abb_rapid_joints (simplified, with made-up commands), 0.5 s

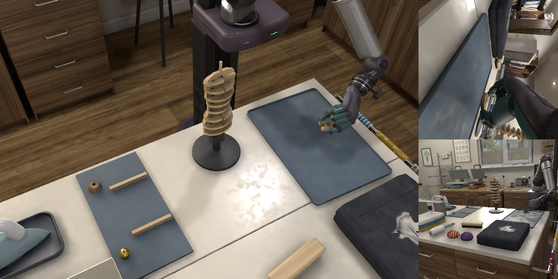R joints -20 53 1 86 110 -72 -110, 576 -11 942, -34 -74 -58, 91 -42 0, 19, tips 14 24 124, 15 73 125, 6 45 63, -10 42 57, -22 42 52. Torso joints 713. Base. Camera 1205 -811 1950, -56 34 -75, 50 86 1
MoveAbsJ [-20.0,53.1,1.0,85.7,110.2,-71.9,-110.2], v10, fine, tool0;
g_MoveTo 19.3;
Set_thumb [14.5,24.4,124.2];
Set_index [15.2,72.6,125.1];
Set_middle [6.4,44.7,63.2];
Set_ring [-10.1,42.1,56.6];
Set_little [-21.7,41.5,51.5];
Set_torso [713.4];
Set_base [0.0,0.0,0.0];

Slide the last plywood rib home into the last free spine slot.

MoveAbsJ [-23.1,28.2,3.8,100.6,105.4,-68.6,-124.6], v300, fine, tool0;
g_MoveTo 3.9;
Set_thumb [15.2,29.1,123.1];
Set_index [15.9,66.8,124.0];
Set_middle [6.4,44.7,65.7];
Set_ring [-9.7,42.6,57.8];
Set_little [-20.7,40.6,53.5];
Set_torso [714.3];
Set_base [0.0,0.1,0.0];
